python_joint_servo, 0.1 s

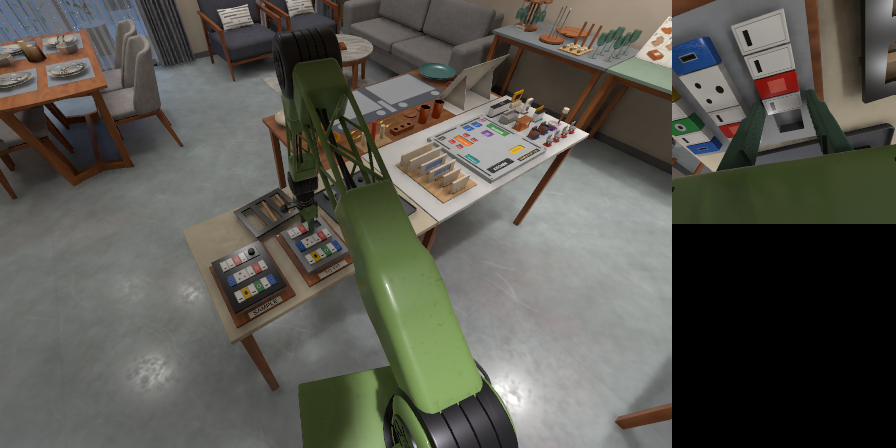R joints -11 63 104 0 13 78, 832 146 47, 1 0 -100, 92 39 0, 53. Torso joints 868. Head -11 49. Camera 17 181 987, 65 -12 -75, -18 -98 0
arm.servo_j([-0.187, 1.091, 1.819, -0.007, 0.226, 1.361])
arm.gripper.move(0.053)
torso.move(0.868)
head.move(-0.184, 0.854)

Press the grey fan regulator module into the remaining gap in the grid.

arm.servo_j([-0.173, 1.067, 1.797, -0.004, 0.273, 1.344])
arm.gripper.move(0.060)
head.move(-0.185, 0.854)
